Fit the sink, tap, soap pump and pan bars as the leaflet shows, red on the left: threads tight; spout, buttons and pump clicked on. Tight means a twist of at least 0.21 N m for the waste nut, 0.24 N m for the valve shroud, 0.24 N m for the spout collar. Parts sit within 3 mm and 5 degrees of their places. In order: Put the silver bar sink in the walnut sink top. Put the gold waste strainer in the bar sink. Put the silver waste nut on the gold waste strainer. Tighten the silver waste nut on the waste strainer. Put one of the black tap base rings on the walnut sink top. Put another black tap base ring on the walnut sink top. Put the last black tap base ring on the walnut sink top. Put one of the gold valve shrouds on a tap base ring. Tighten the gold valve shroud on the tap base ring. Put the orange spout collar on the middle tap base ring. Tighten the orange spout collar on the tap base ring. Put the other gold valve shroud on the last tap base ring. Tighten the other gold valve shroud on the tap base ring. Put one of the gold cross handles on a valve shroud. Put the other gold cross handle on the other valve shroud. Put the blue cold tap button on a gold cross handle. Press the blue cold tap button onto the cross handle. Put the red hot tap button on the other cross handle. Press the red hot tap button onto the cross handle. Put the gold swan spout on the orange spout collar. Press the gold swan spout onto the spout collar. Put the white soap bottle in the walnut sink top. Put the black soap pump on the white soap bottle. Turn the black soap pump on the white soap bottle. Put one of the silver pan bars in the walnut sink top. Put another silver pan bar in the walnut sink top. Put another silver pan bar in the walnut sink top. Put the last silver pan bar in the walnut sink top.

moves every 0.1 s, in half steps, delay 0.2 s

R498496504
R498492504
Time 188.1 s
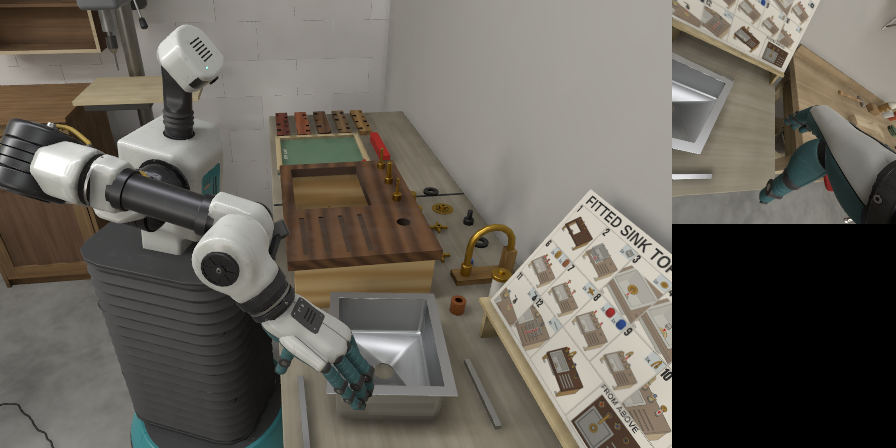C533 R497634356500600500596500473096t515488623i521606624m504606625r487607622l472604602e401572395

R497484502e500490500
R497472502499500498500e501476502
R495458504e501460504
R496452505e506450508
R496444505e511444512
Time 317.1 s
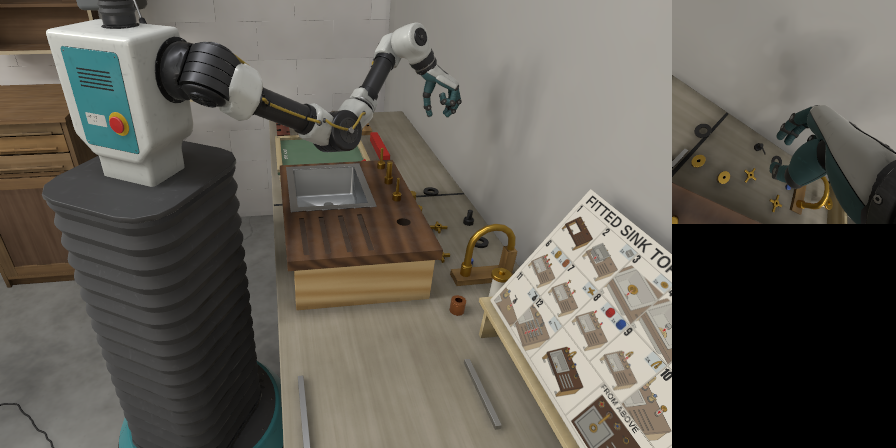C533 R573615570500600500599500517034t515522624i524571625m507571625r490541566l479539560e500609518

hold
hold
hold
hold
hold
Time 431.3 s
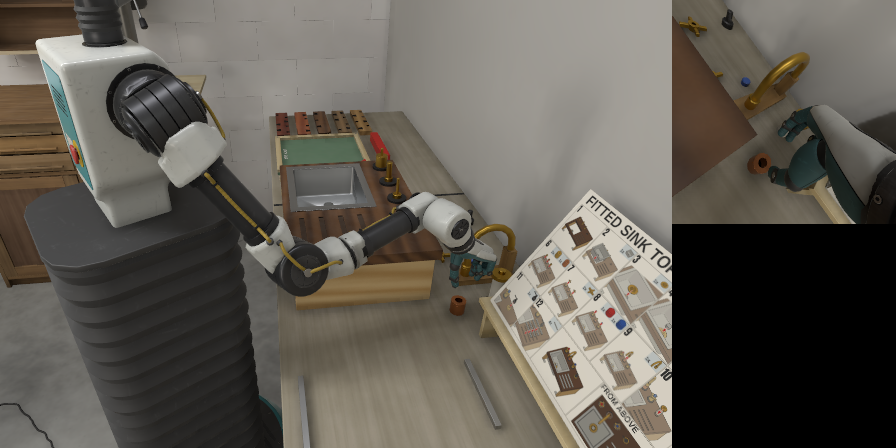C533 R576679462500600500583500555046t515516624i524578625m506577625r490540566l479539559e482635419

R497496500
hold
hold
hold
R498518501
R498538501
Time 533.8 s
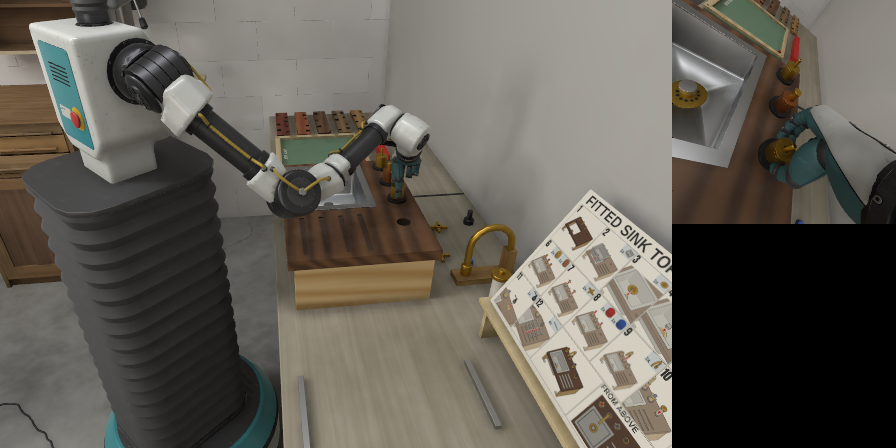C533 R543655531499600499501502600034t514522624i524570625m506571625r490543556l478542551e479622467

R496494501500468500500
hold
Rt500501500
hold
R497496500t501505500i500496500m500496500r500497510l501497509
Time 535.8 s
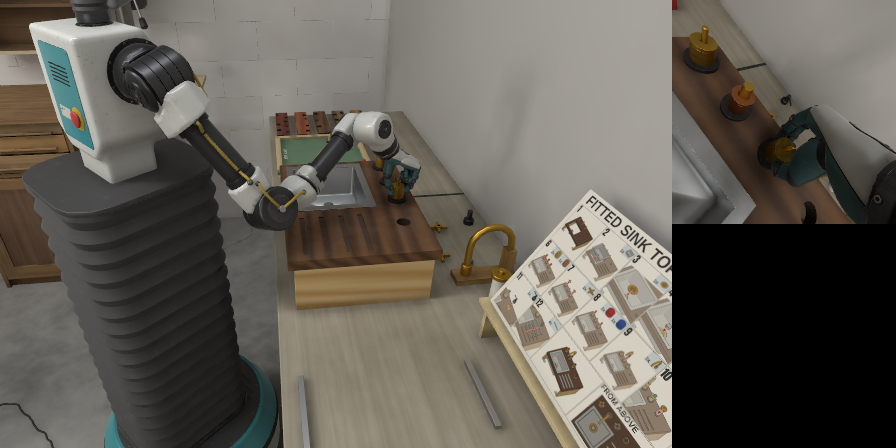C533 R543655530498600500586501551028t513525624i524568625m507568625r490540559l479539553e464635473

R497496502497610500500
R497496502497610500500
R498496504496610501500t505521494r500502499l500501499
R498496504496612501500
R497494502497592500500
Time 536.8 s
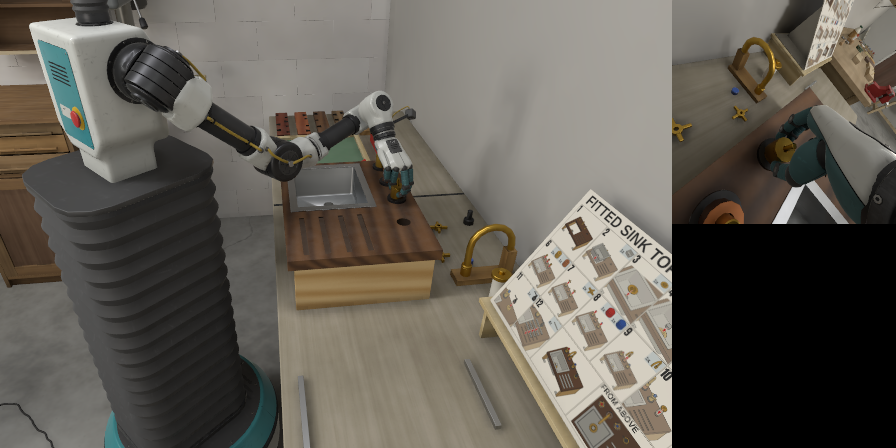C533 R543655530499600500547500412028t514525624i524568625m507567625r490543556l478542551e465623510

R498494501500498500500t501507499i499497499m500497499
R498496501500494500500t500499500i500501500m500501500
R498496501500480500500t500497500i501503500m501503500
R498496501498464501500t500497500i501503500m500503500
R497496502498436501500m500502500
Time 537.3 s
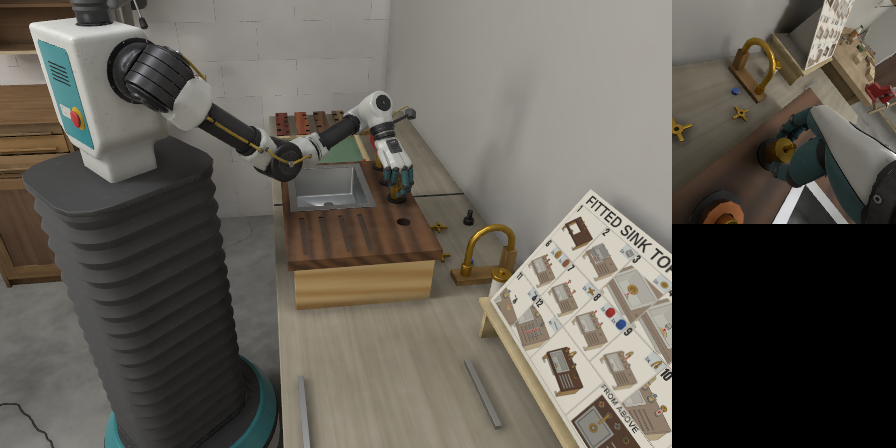C533 R543655530500600500547500412030t514523624i524568625m506568625r490543556l478542551e465623509

R496496501501410502500i500501500m500502500r500499501l500500501
R494496499503394500500t501500500r500498504l500498504
R496496498502392499500m500501500
R497496500500392500500t501501500i499501500l500500503
R497496500500392500500r500500502l501500503
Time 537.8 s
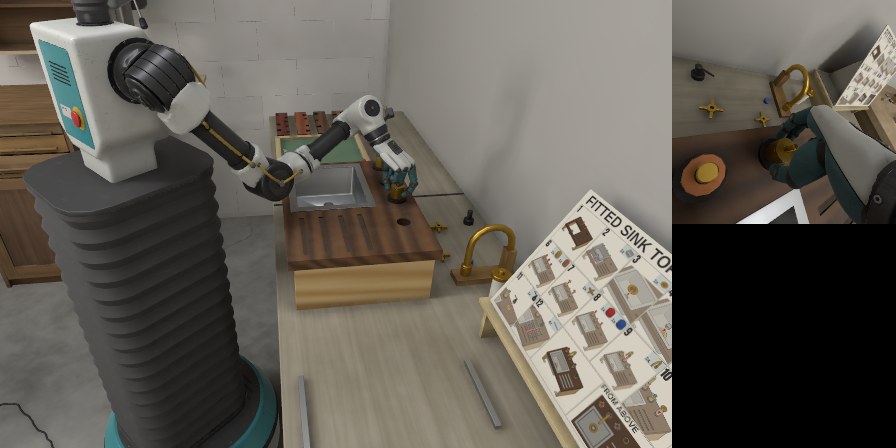C533 R543655531499600500588501453036t514520624i525571625m507572625r490542557l478541552e460633498

R498496501501392502500r500500502
R497496500503390500500
R497496500503392500500r500500502l500500502
R497496500501390502500r500500502
R497496500501392502500r500500502
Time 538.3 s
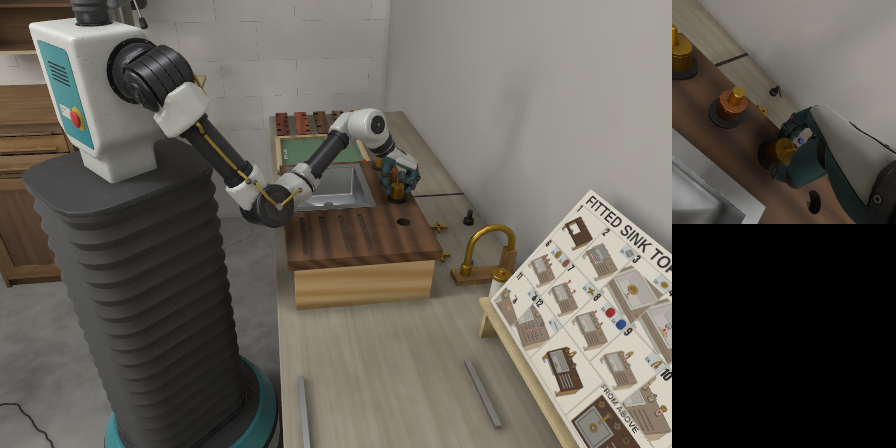C533 R543655531499600499591501542036t515521624i524572625m507572625r490541562l478540557e463636474

R498496501502392503500r500500502l500500501
R500498500502392503500r500500502
R500496500502392503500
R500496500501392502500r500499501l501499501
R498494501503396500500r500499501
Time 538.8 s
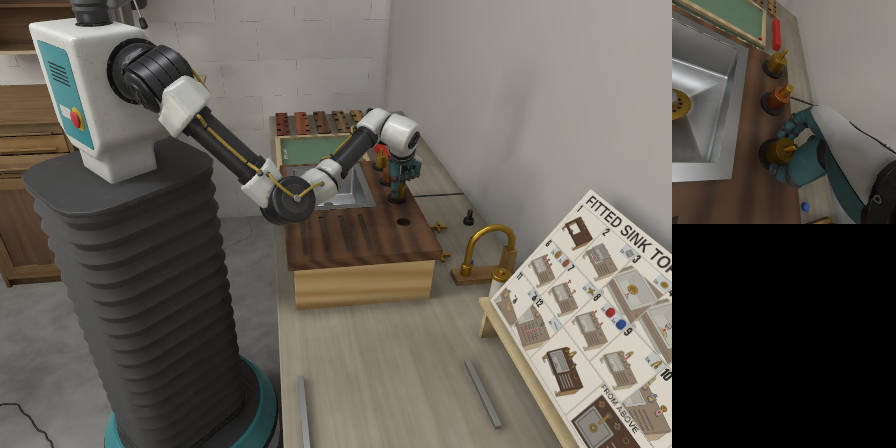C533 R543655531499600498521502598036t515521624i524572625m507572625r490541565l478540559e476624464

R497494502503426500500
R496494501
hold
hold
R496496498500500500500
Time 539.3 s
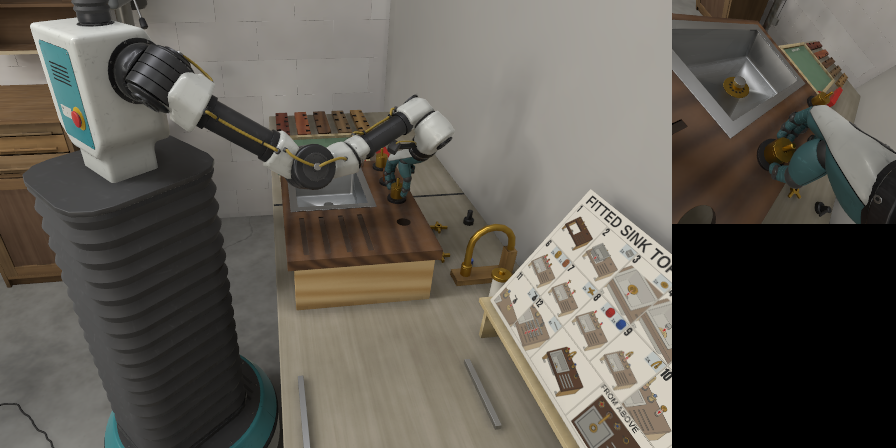C533 R543655531499600500454500589036t515521624i524572625m507572625r490540566l479539560e485614480

hold
hold
R497496502500502500500t500505500i500490500m500490500
R496496501500508500500
R497496500500522500500t500501500i500495500m500495500
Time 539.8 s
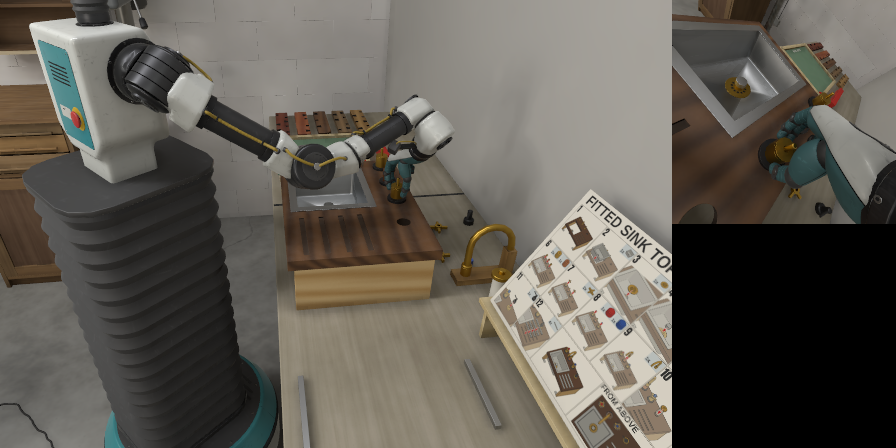C533 R543655531499600500453500588036t515521624i524572625m507572625r490540566l479539560e485614480

R498496497499540498500t501507499i499500499m499499499
R498498497499568498500t502516496i499497498m499496497r500500497l500500498
R498498497499590498500t503522494i499492497m499492496l501500497
R497496500500604500500i499490497m500490496r500500497
R496496501500608500500i498489497r500500497l501501497
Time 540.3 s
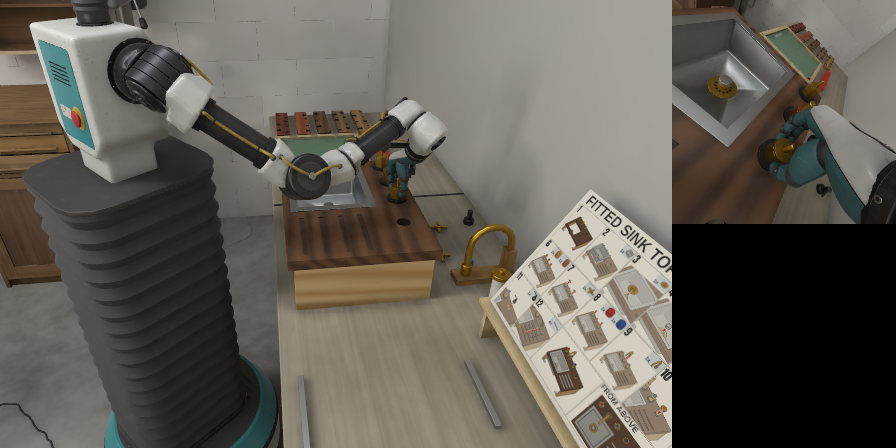C533 R543655531499600499478501598030t514523624i524568625m506568626r490540565l479539559e482619472

R495496504499610498500r500500497
R495496504499610498500r500500497l500500498
R497496502499608498500r500500497l500500498
R497496502499608498500
R497494502497610500500r500501497l500501498
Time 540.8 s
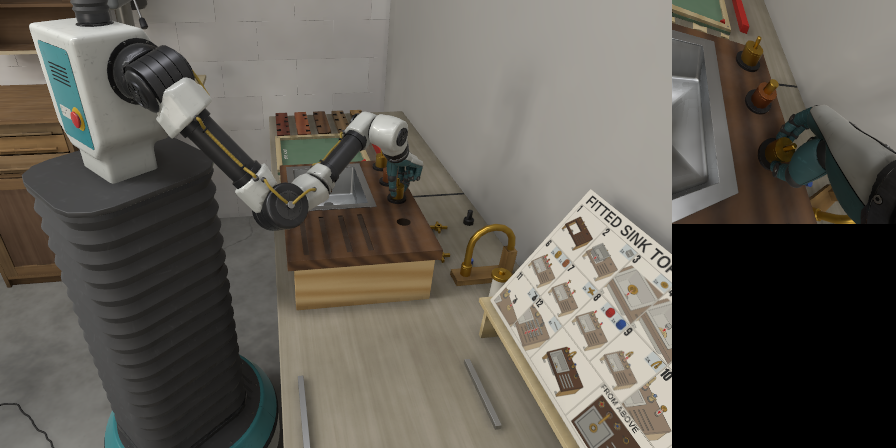C533 R543655531499600499564501577028t514525624i523568625m507568625r490540560l479540555e470631464

R497494502497610500500
R497494502497610500500
R497494502497610500500r499501499l500501499
R497494502497610500500
R497494502497610500500
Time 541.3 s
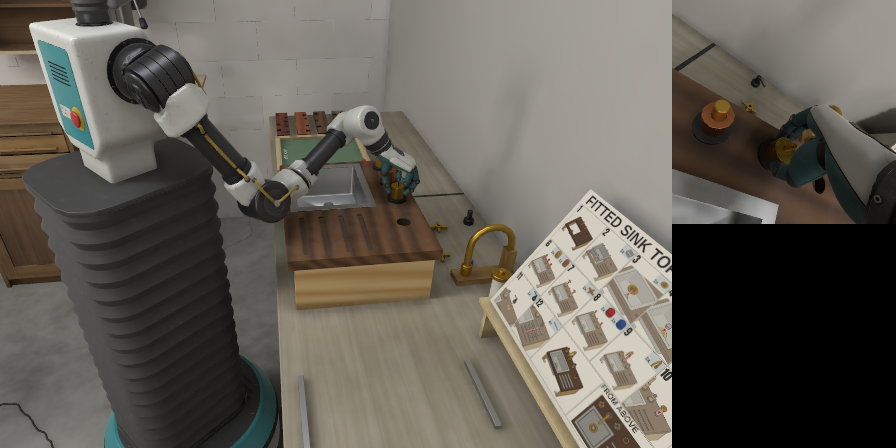C533 R543655530499600500600501496028t514524624i523568625m507568625r490541557l479541552e459637487

R497494502497610500500t503520495i499490498r500502499
R497494502497604500500
R497494502498570501500
hold
hold
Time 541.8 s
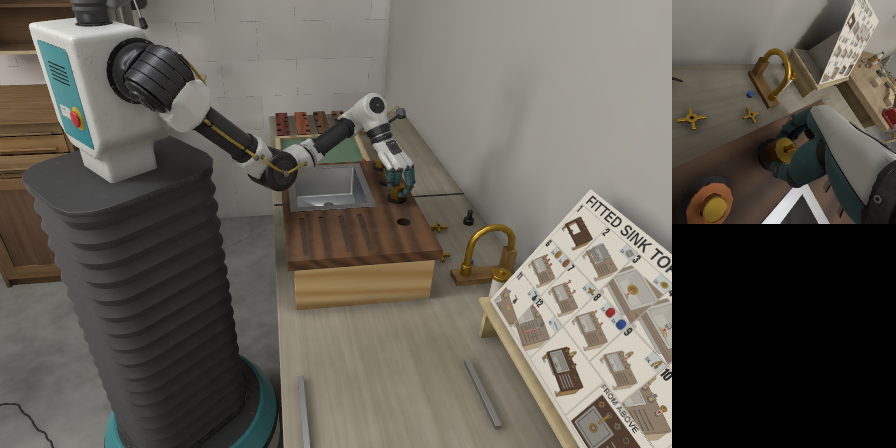C533 R543655531500600500558500418028t514524624i524567625m507568625r490543556l478542551e463626507

R497494502498500501500
R497494502
hold
Rt502510498i499495499m500495498
R497494502500498500500t500499500i500499500m500499500
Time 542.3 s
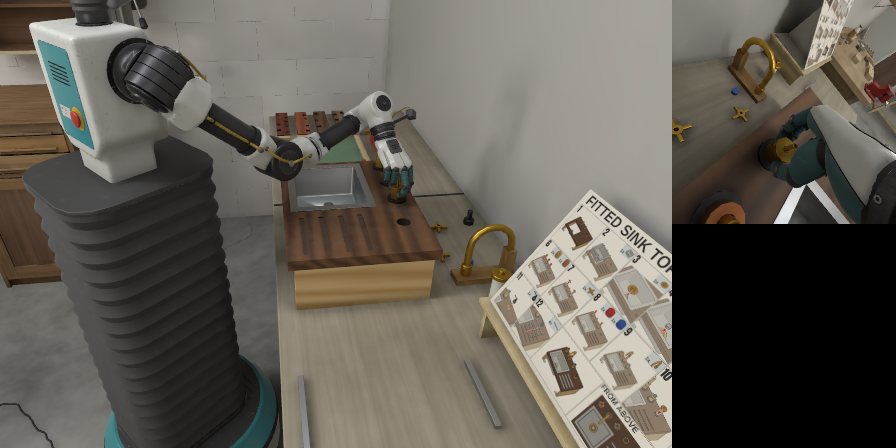C533 R543655531500600499546500411028t513524624i524568625m507568625r490543556l478542551e465623510

R498494501500486500500t500498500i500502500m500502500
R497496502501470502500t500497500i500503500m500503500
R496496501501446502500
R494498499501420502500
R496498498500400500500
R496496498500392500500
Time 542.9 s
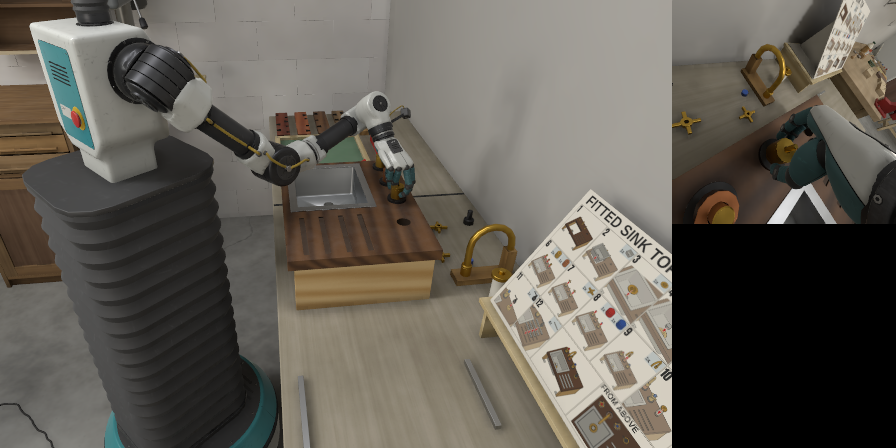C533 R543655531499600500562501422035t513521624i524571626m507571625r490543556l478542551e463626507

R497496500502392499500i500501500m500501500r500499501l500499501
R497496500502392499500t501500500r500499502l500498504
R497496500501392502500t501501500r500498506l500499503
R497496500501390502500t501501500r500499504l501498503
R498496501501390502500t501501500r500497504l501499504
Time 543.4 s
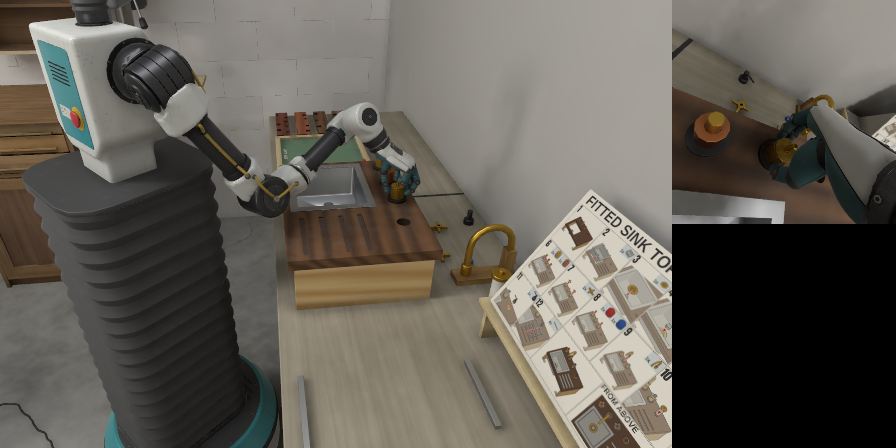C533 R543655531499600499600501499036t513520624i524572626m507572625r490542557l478540553e459637487

R497498500503392500500r500498503
R497496500503392500500r500499503l500501503
R497498500501390502500l500500502
R500496500502392503500r500501502
R500496500502392503500
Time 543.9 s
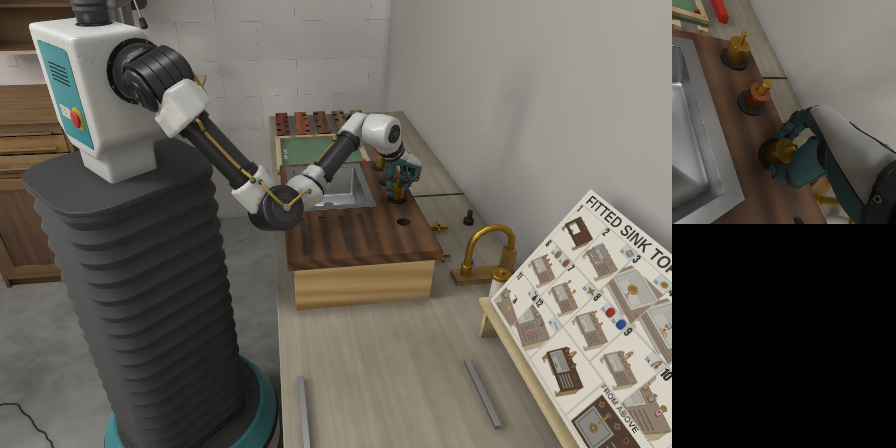C533 R543655531500600499561501579036t515521624i524572626m507572625r490539564l478539558e470631464

R500494500502394503500
R498494501501394502500
R497494502503412500500r500500501
R496494501503448500500
R496496498500482500500
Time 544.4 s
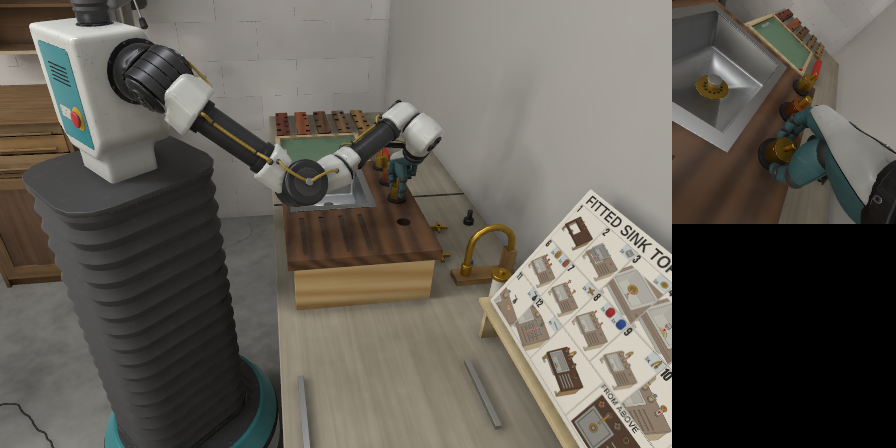C533 R543655531499600499475501597036t515521624i524572626m507572625r490540565l478539559e483618473

hold
hold
hold
hold
R497496502500502500500t500510500i500494500m500494500
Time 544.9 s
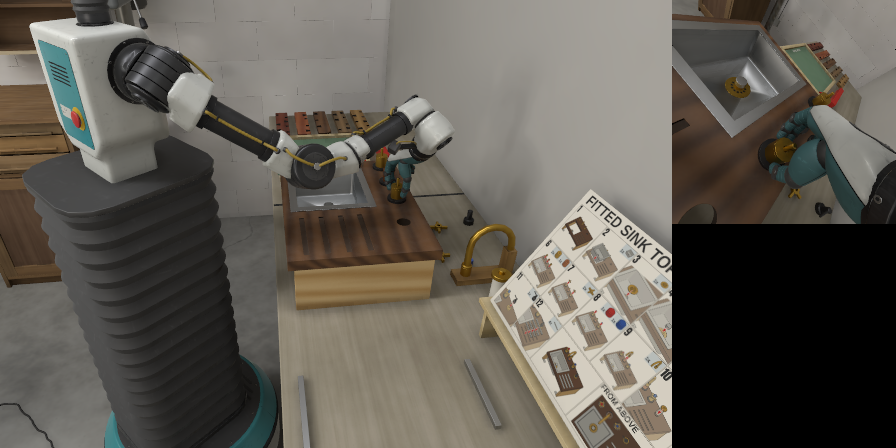C533 R543655531499600500453500588036t515521624i524572626m507572625r490540566l478539559e485614480

R496496501500506500500
R496496501500520500500t500499500i500494500m500494500
R496496501500540500500t501508498i499495499m499496499
R496498498499568498500t503525493i498489497m499490496r500500498l501501498
R498498497499592498500t505539485i498484494m499485493r500500497
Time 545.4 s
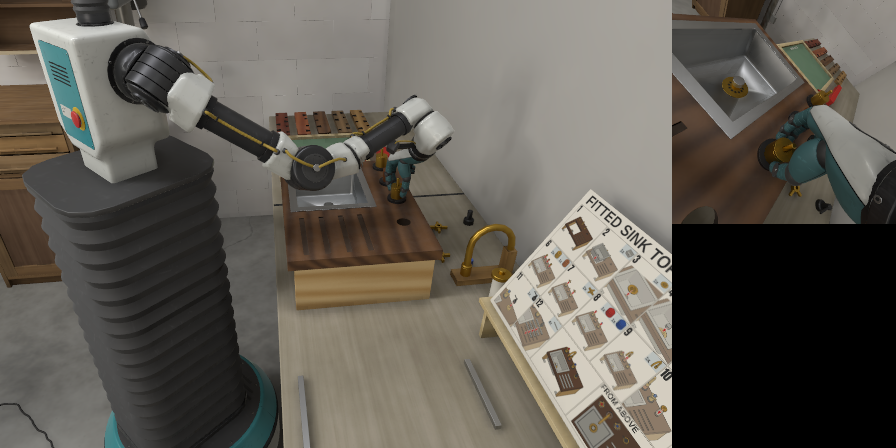C533 R543655531499600500458500591031t514522625i524568626m507569626r490540566l478539559e485615478

R496496498499606498500t506541483i498481493m499483492r500500497l501501497
R496496501500610500500t506540483i497479493m499481492r500500497
R497496502500608500500r500500497l500500498
R497496502499610498500r500500497l500500498
R497496502499610498500r500500497l500500498
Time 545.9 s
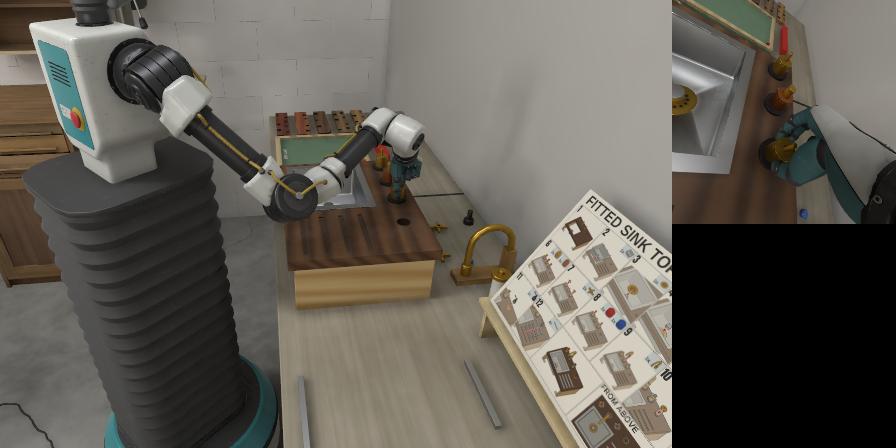C533 R543655530499600499531501595026t513526624i525567625m505567625r490540563l479540556e475626463

R497496502499610498500
R497496502497610500500r500501497l500501498
R498496501497610500500
R498496501497610500500
R498496501497610500500i497479492m501482492r500501499l500501498
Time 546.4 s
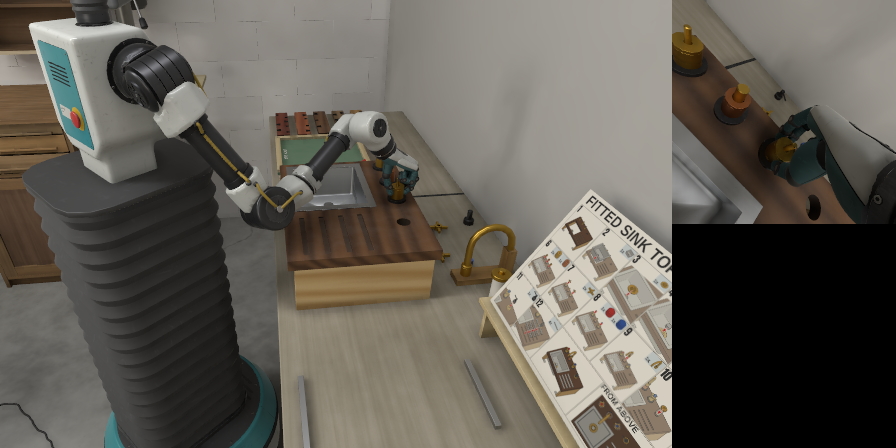C533 R543655531499600501595501532026t513526624i524567626m505567625r490540559l479540553e462637476

R498496501496610501500
R498496501497610502500
R497496502498610501500t508540483r499501499
R497494502497604500500
R497494502497570500500
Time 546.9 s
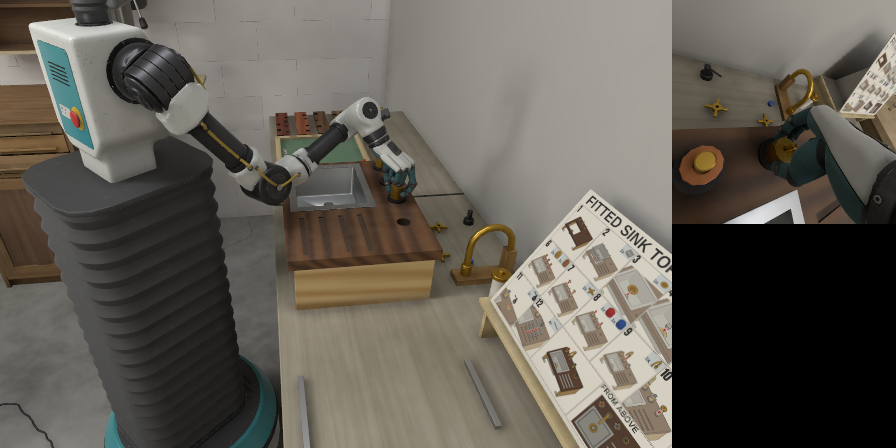C533 R543655531499600500583501444026t512525624i526566625m506567625r490541557l478542551e460632500

hold
Rt511540483i495480493r500501500
hold
hold
Rt505522494i498489497m500490497
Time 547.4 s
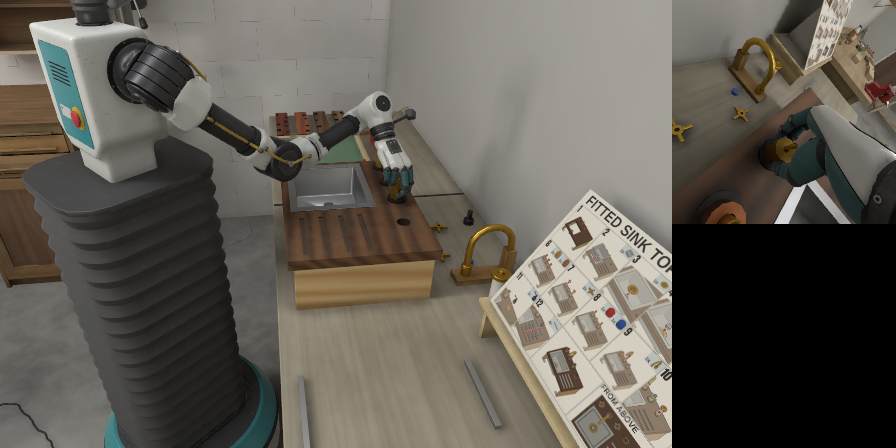C533 R543655531500600500546500411026t512526624i525566625m506567625r490542556l478542551e465623510

R498496501500494503500t498500500i501499500m501500500r500499500
R498496501500480503500t498498500i501501500m500502500
R497496502500460503500t499497500i501504500m500504500
R497496502501426502500t501495499i500506499m500506499r500499502l500499501
R496498501501398502500t502496499i499504499m500505499r500498503l501497503
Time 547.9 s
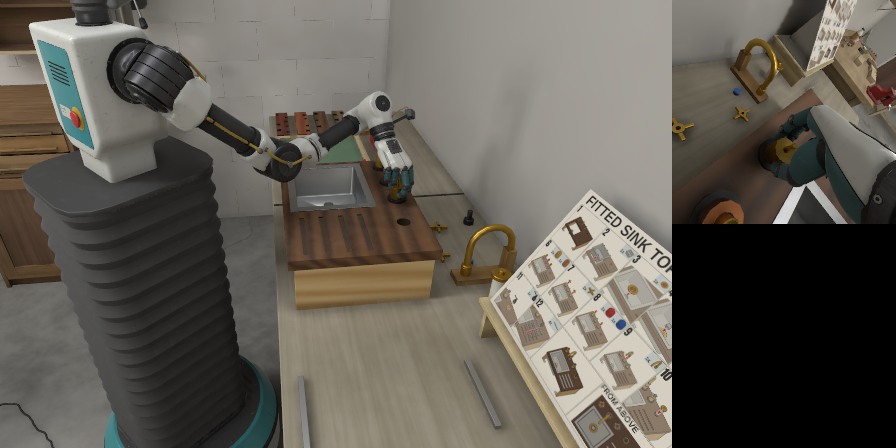C533 R543655531500600500551500414030t512523625i525568626m507569626r490542556l478542551e465624509

R496496498500382500500t502499500i499502500m500501500r500499506l501498505
R496494498502378499500t502502500i499500500
R497496500502378499500m500498500r500500503l500500502
R497496500500378500500r500500502l500500502
R497496502501380502500r500500502
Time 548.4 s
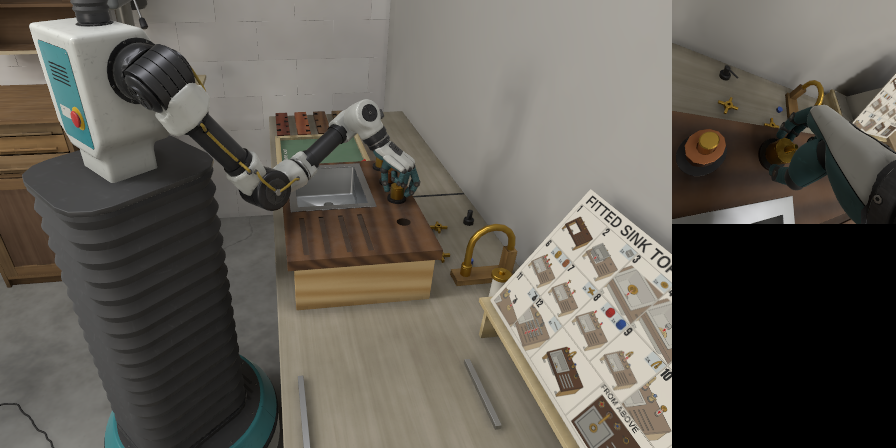C533 R543655531499600500598501479038t514520624i524573625m506573625r490540562l479539555e459636492

R497496502501382502500r500500502
R496496501504386502500r500500502l500500502
R497496500504388502500r500500502
R499496498502390503500
R500494500501392502500l501500501
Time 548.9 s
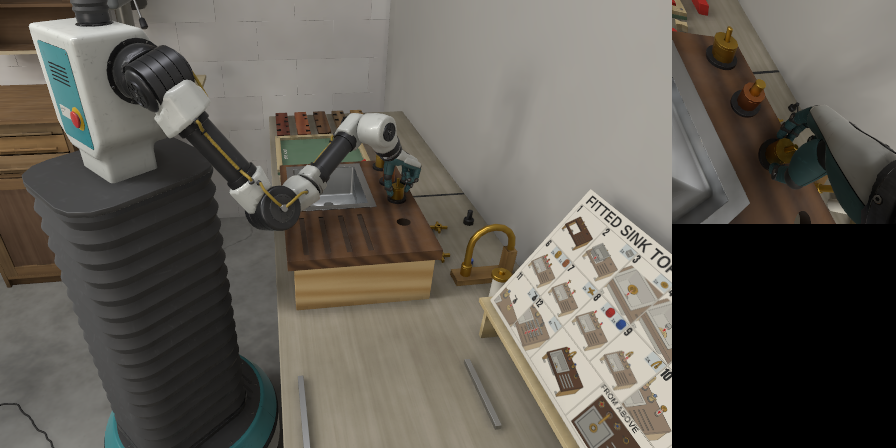C533 R543655531500600499570501572036t515521624i524572625m506573625r490540565l478539558e468632466

R498494501504412502500
R497494502504450502500
hold
hold
hold
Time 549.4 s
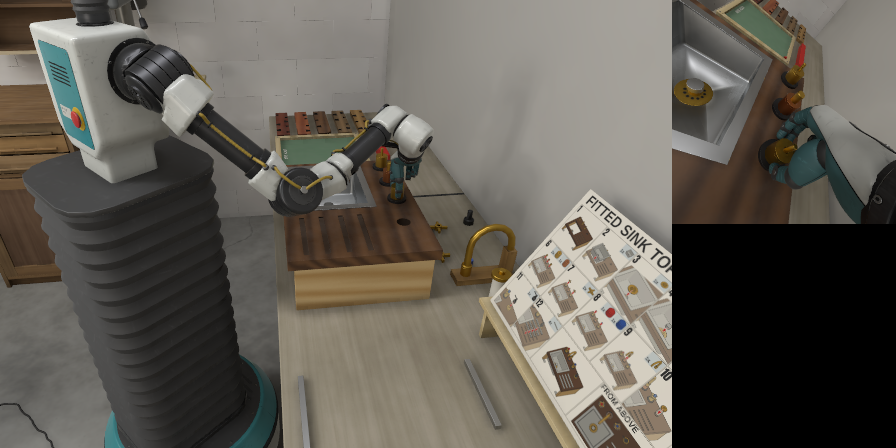C533 R543655531499600500500500600036t515521624i524572625m506573625r490540566l479539559e479622466

hold
hold
R500498500
R499498498
hold
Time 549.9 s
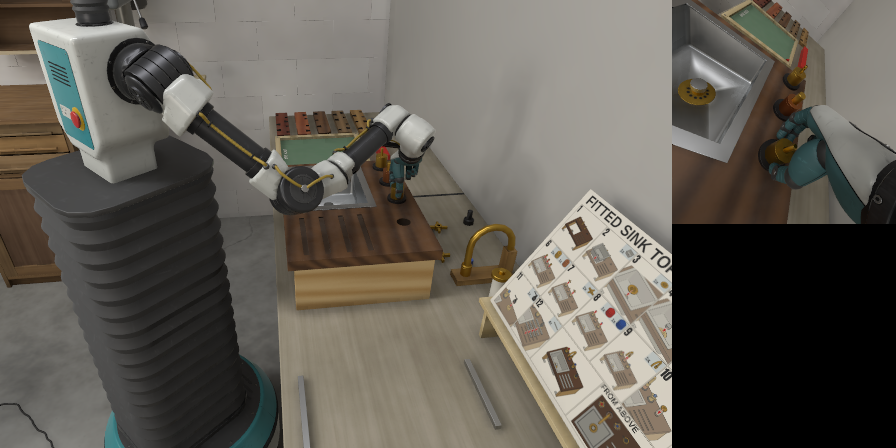C533 R543655531499600500500500600037t515521624i524572625m506573625r490540566l479539559e479622466

hold
R497496500499502498500t500510500i500491500m500490500
R497496500499506498500t500505499i499499500m500498499
R496496501500520500500t501516496i499493498m499493497r500500498l500500498
R497496500500538500500t503530489i498488496m499488494r500500497
R497496500500566500500t505537485i498483495m499483494r500500497l501500497
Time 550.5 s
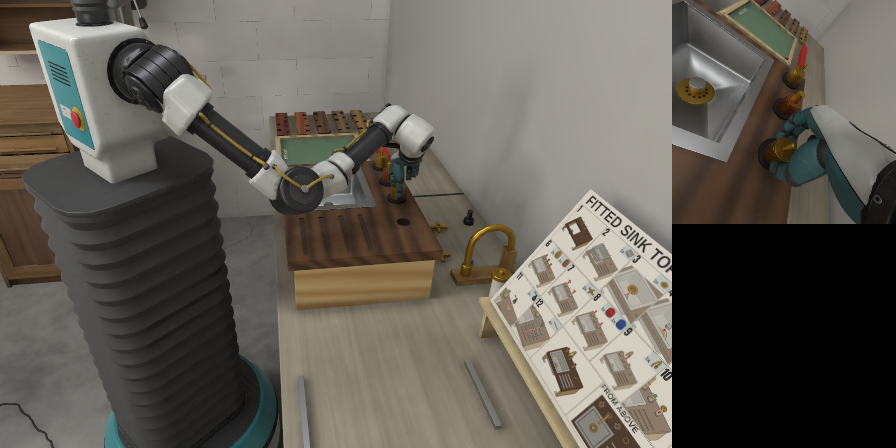C533 R543655531499600500501500600030t515524624i524569625m507569626r490540566l479539559e479622466

R497496502499590498500t505535486r500500497
R497494502499606498500t505535486i497482495m500483494r500500497l501501498
R498496504499612498500r500500497l500500498
R500496503499616498500t505536485r500500497l500500498
R498496501497620500500r500500497l500500498
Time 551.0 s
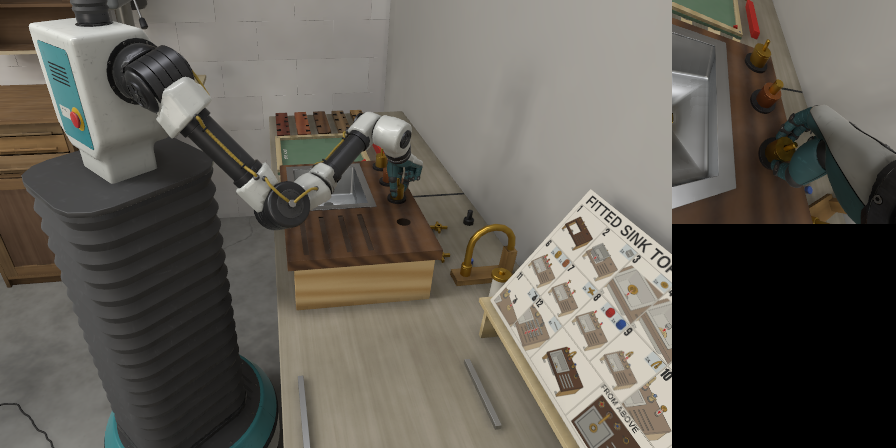C533 R543655530499600500557501582027t514526624i524568625m506568625r490540562l479539556e471629463

R498496501497624500500
R498496501497624500500r500501498l500501498
R498496501497624500500
R500496500497622500500
R499496498497622500500t510536485r499501499l500501499
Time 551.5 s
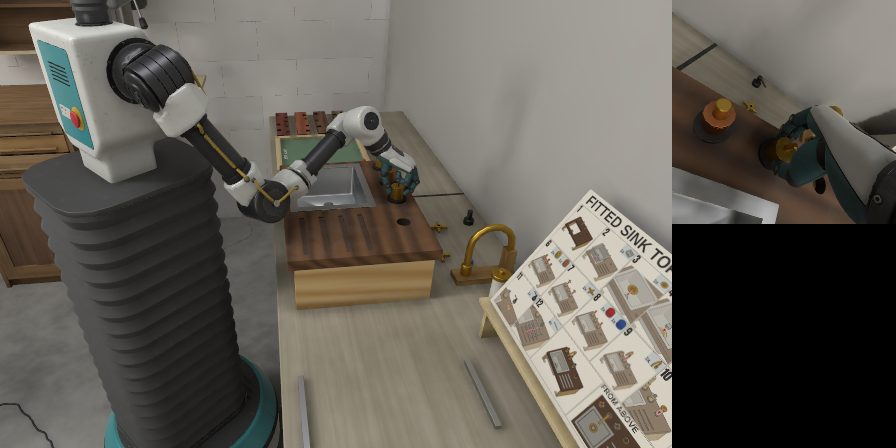C533 R543655531499600500600501496027t513526624i524568625m506568625r490540558l479540553e459637487

R497496500500486500500t514536485
Rt518536485r500501499l500501499
hold
hold
Ri497481494m499486494r500501499
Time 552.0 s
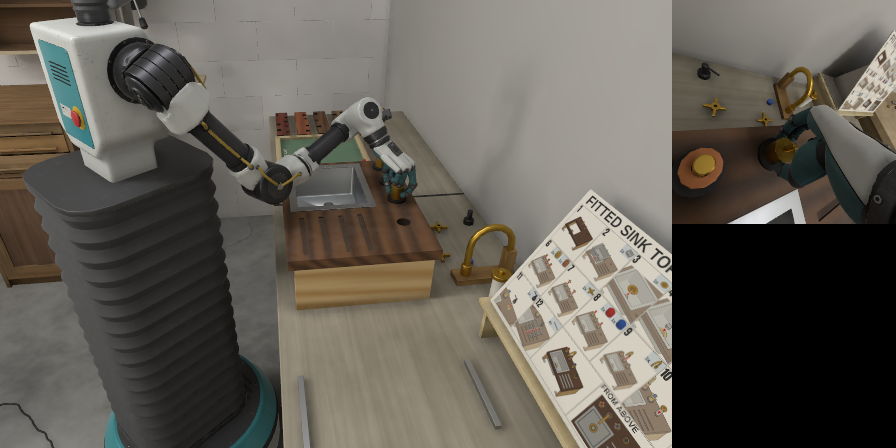C533 R543655530499600500590501456026t511526624i524568625m506566624r490542557l478542551e459634497

Rt508530489i498485495m499488495
R500496507502496499500t503512497i499494498m500495498
R502496506502492499500t501499500i500501500m501501500r500499501
R503496508502480499500t501497500i500503500m501503500
R500496507500466500500t501496500i500505500m501505500
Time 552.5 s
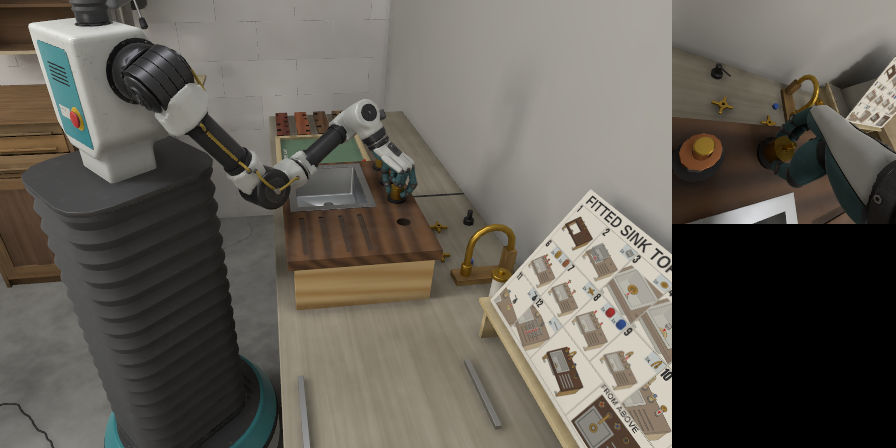C533 R543655530499600500592501462026t513526624i524569625m505566625r490543556l478542551e459635495

R498496504500462500500i500504500
R496496501500466500500i500499500
R497496500502480499500t501498500i500498500r500499502l500499501
hold
Rt501500500r500500504l501497503
